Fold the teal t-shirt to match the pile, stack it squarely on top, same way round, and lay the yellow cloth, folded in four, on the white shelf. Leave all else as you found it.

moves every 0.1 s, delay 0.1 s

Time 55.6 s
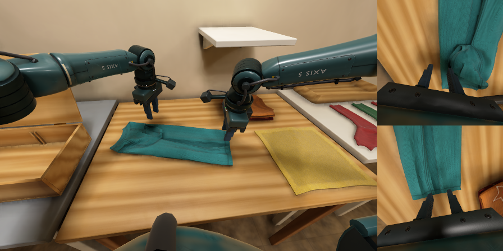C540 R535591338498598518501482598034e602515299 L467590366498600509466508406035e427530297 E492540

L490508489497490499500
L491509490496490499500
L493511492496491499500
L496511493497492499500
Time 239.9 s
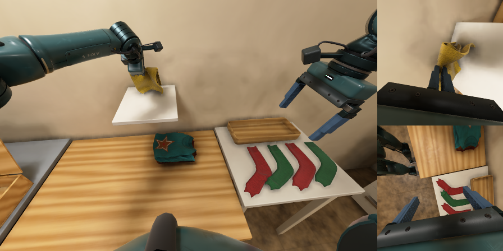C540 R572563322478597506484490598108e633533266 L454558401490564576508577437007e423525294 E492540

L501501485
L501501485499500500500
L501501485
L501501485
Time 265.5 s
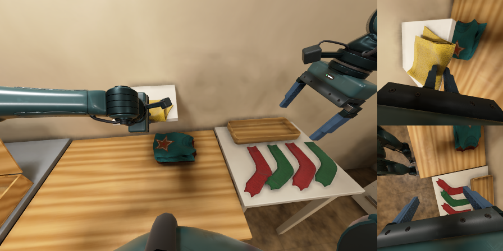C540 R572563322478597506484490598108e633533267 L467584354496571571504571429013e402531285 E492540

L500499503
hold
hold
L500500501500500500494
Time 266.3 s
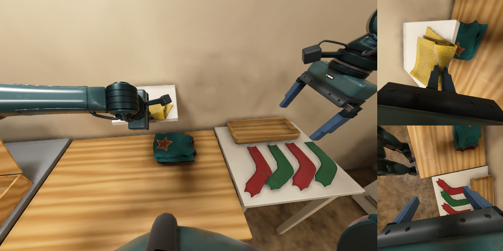C540 R572563322478597506484490598108e633533266 L466583355496571571504571429009e402531285 E492540

hold
hold
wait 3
L501496500499500502500
L502489501498501504500
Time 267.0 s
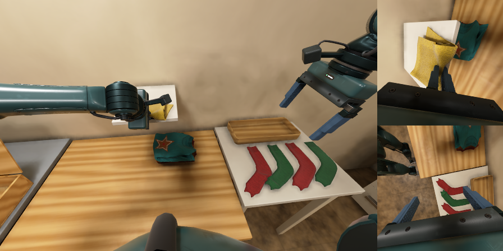C540 R572563322478597506484490598108e633533267 L466583355496571571504571429009e403530285 E492540

L504481502498502505500
L505476503497503506500
L507473504496507507500
L509473506495511507500e509481499
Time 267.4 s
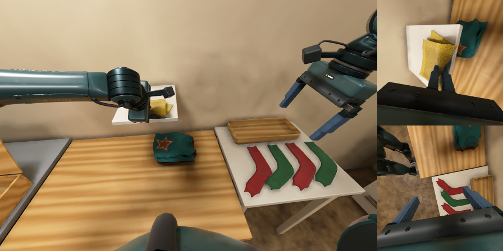C540 R572563322478597506485490598108e633533266 L468574356492573567496567426008e406524286 E492540

L509474508495513507500
L509475510495514507500
L510478511495514507500
L510480511495513507500
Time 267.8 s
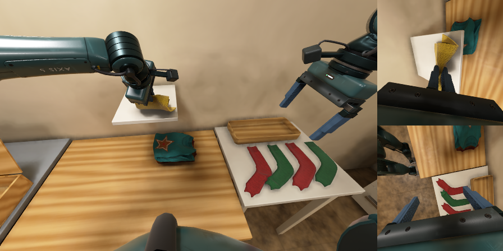C540 R572562322478597506484490598108e633533266 L472563360497578563475560424008e411518286 E492540

L511483511496513506500
L512486510497514506500
L512488511498515505500
L512488511498515505500
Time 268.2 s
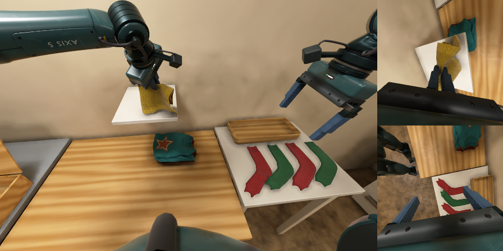C541 R572562322478597506484490598108e633533266 L477556364502582558455552427008e416516289 E492540

L513490511498515505500
L514491511499515505500
L514492511499515505500
L514492511499515505500
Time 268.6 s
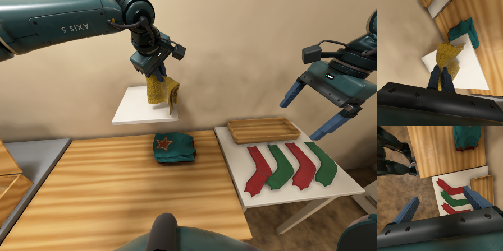C541 R572563322478597506484490598108e633533266 L483552369508584554437547438008e423517292 E492540

L515494511499515504500
L516497511499515504500
L517499511499515504500
L518500512500515504500
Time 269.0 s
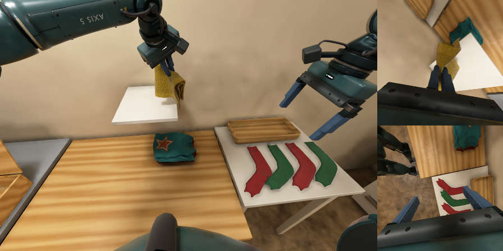C541 R572563322479597506484490598108e633533266 L489550374514585550422541452008e431518295 E492540

L520502512502516504500
L523504512502516503500
L523505512502515502500
L522506512502515502500
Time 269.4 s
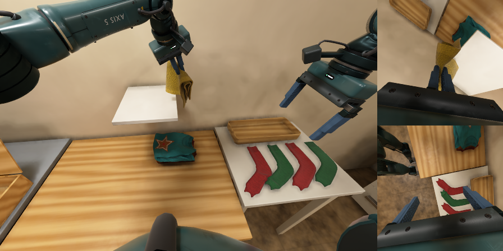C541 R572563322479597506484490598108e633533266 L498551379521586547412537472008e442522298 E492540

L520508510502515502500
L517510507502514502500
L513515505502512501500
L511520504501509501500
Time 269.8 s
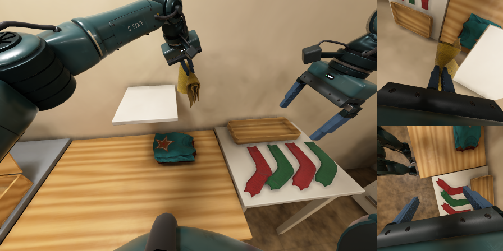C541 R572563322478597506484490598108e633533266 L506555383528585544407535491008e450526299 E492540

L509523503500507500500
L507523501500507500500
L504519501500505500500
L502514500500504500500
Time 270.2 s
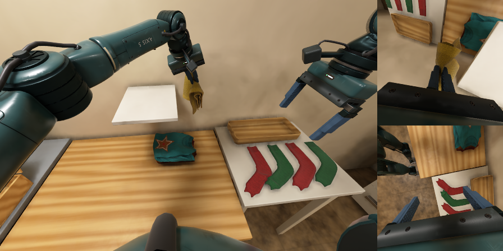C541 R572563322478597506484490598108e633533266 L510564384532586541406534501008e452531300 E492540

L501507500
L500502500
hold
hold
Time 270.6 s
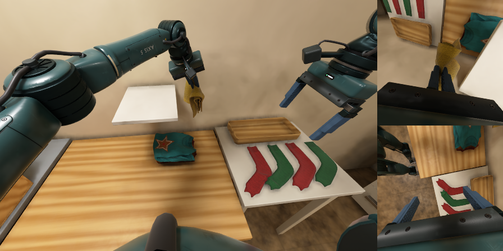C541 R572563322478597506484490598108e633533266 L510567385533586540406534503008e452533300 E492540

hold
hold
hold
hold
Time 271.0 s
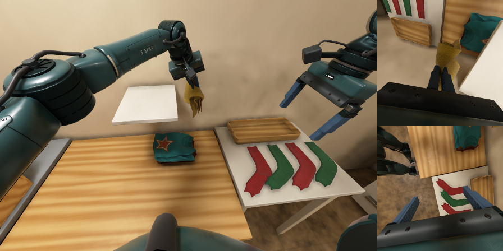C541 R572563322478597506484490598108e633533266 L510567385533586540406534503008e452533300 E492540

hold
hold
hold
hold
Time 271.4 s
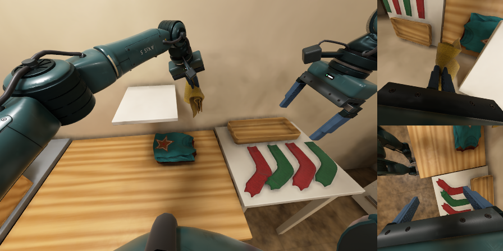C541 R572563322478597506484490598108e633533266 L510567385533586540406534503008e452533300 E492540

L497501500
L494503499499501499500
L489505498497501498500
L487506498496502497500
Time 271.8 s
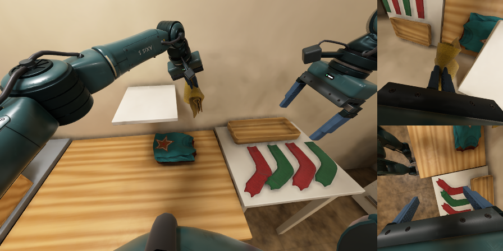C541 R572563322478597506484490598108e633533266 L508568384533586539406535503008e449533301 E492540

L485506498496502496500
L485505498497501497500
L484504498496500497500
L485504498496501497500
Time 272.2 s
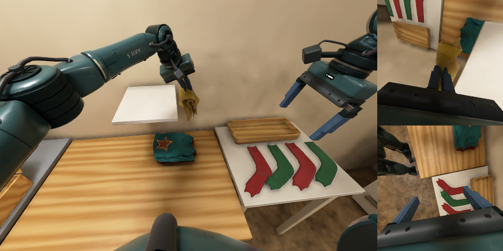C541 R572563322478597506484490598108e633533266 L501571383538586533408540501008e443535301 E492540

L484504499496501497500
L484504499496500497500
L484503499496500497500
L484503499496500497500
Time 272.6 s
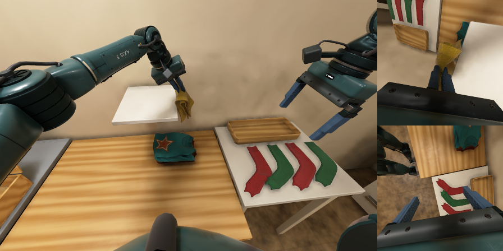C541 R572563322478597506484490598108e633533266 L495572383541587528410543499008e439537301 E492540

L484503499496500497500
L484504499497500497500
L484503499497500497500
L484502498497500498500
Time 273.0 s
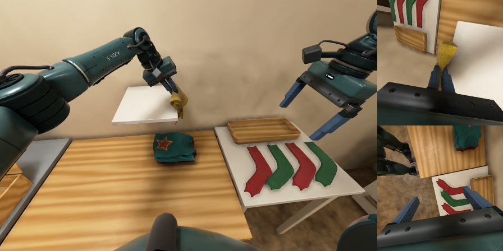C541 R572563322478597506484490598108e633533266 L488574382545586524412547497008e435539300 E492540

L484502498497500498500
L484503499498500498500
L484503499498499497500
L483503499497499497500
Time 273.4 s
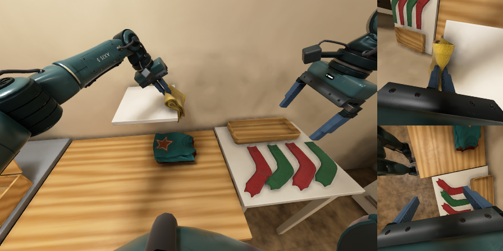C541 R572563322478597506484490598108e633533266 L481575382547586521413549495008e431540300 E492540

L483503498497500498500
L484503499497500498500
L484502498498500498500
L484502498498499498500
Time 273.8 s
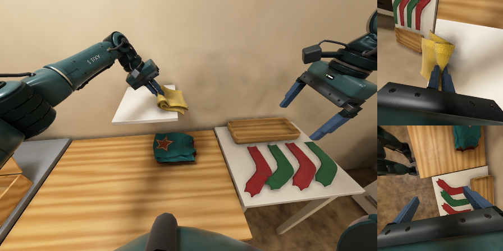C541 R572563322478597506484490598108e633533266 L473576381550585517415552493008e428541299 E492540

L484503498498499498500
L484503498498500498500
L484503498498500498500
L483503499
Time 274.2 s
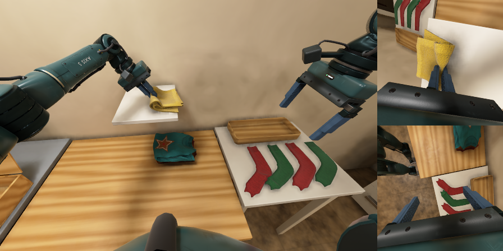C541 R572563322478597506484490598108e633533266 L467577380551584515416553491008e425542298 E492540

L483503499499500499500
L484503498499500498500
L484503498
L484503498
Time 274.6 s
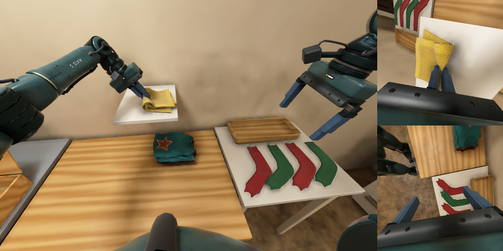C541 R572563322478597506484490598108e633533266 L459579379553584514417554491008e422543297 E492540

L484503498499500499500
L484503498
L485503498499500499500
L487502499
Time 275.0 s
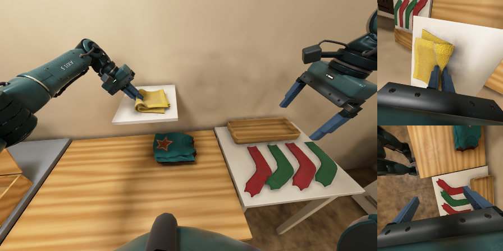C541 R572563322478597506484490598108e633533266 L452580378554583513417555490008e419544296 E492540

L490502499499500499500
L494501499
hold
L499500500
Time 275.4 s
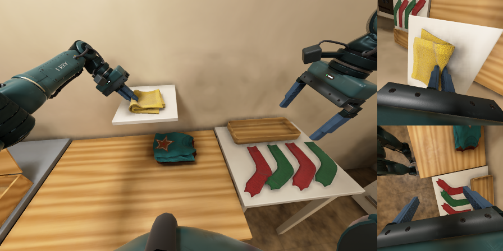C541 R572563322478597506484490598108e633533266 L449580378554583512417556490008e419544296 E492540

hold
hold
L500500500500500500510
L500500500500500500503
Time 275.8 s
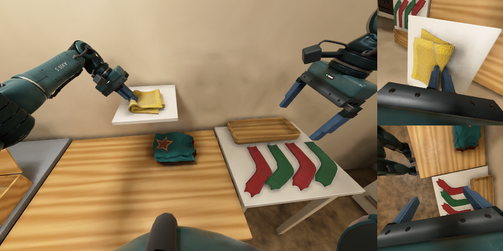C541 R572563322478597506484490598108e633533266 L449580378554583512417556490010e419544296 E492540

hold
L500499500500500499505
L500499500500500499511
L500498500
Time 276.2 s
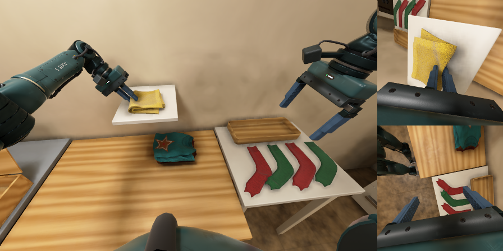C541 R572563322478597506484490598108e633533266 L448580378555583513418556490020e419544296 E492540

L499498500500500500506
L499497500
L498497500500500500504
L497497500
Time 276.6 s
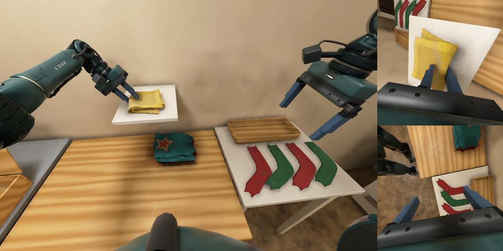C541 R572563322478597506484490598108e633533266 L448579378555583513418556490033e419543296 E492540

L496497499
L494496499501499501500
L492494499501498501500
L490491498501497502500
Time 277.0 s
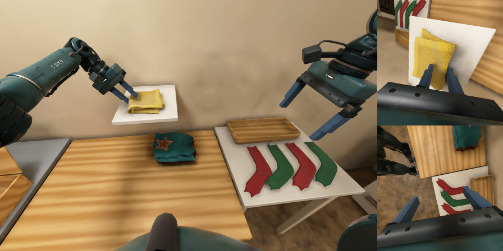C541 R572563322478597506484490598108e633533266 L446578377554583514417556490033e417543295 E492540

L489487497501496503503
L489484496501495504500
L491483495501495505505
L494483494501495506500
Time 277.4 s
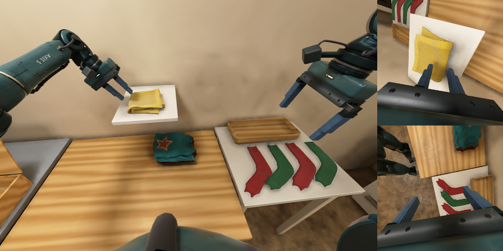C541 R572563322478597506484490598108e633533266 L442572376549585518416552485038e411539292 E492540

L497485493500494506505
L499486493500493505500
L499487492500492506504
L500486490500492506500e490485492
